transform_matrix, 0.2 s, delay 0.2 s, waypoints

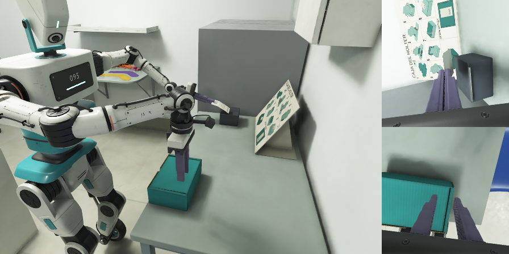R 591 -112 152, 0 0 -100, -1 -100 0, 34. L 565 562 146, 97 1 -25, -25 -1 -97, 0. Base. Camera 777 -693 650, -23 85 -47, 97 26 0
right matrix: 1.000 -0.007 0.002 0.591 -0.007 -1.000 0.000 -0.112 0.002 0.000 -1.000 0.152; gripper: 0.034
left matrix: 0.012 -0.245 0.969 0.565 -1.000 -0.008 0.011 0.562 0.005 -0.969 -0.245 0.146; gripper: 0.000
base: 0.000 0.000 0.000

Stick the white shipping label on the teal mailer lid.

right matrix: 1.000 -0.006 0.004 0.591 -0.006 -1.000 0.013 -0.113 0.004 -0.013 -1.000 0.152
left matrix: 0.010 -0.244 0.970 0.560 -1.000 0.001 0.010 0.387 -0.003 -0.970 -0.244 0.151
